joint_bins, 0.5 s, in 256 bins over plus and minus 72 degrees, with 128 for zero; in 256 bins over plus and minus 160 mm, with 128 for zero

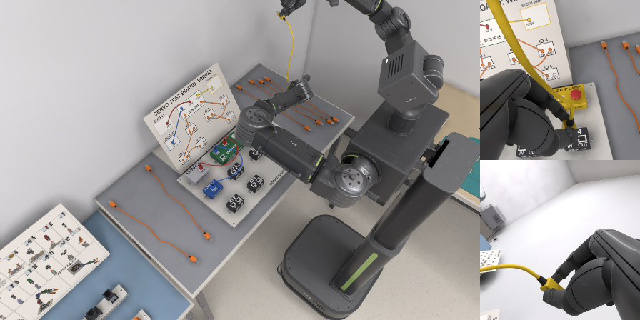R joints 100 49 -65 85 138 -55 -52, 547 -116 1392, 36 60 -71, 0 76 64, 2, tips 13 27 105, 13 47 106, 6 38 53, -8 36 47, -18 35 43. L joints 97 10 -107 104 57 -71 133, 484 -97 1021, -2 -40 -92, -93 -33 16, 3, tips 15 -28 104, 15 -47 105, 5 -38 52, -8 -35 47, -18 -35 43. Torso joints 791. Base. Camera -21 725 2067, 37 -40 -84, -75 -66 -2

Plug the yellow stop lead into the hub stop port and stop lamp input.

128 128 128 128 128 128 128 1 128 128 128 128 128 128 128 128 128 128 128 128 128 128 128 117 144 128 141 89 142 151 2 128 128 128 128 128 128 128 128 128 128 128 128 128 128 128 128 128 128 128
